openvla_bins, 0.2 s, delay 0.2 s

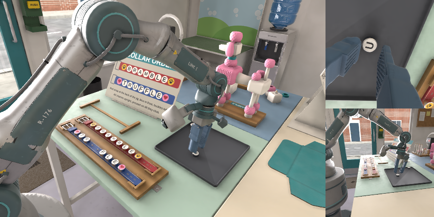R 111 142 782, -16 91 39, -69 18 -70, 28. Base. Camera 1370, 4 -87 -50

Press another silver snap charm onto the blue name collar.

128 128 128 128 128 128 80 128 128 128
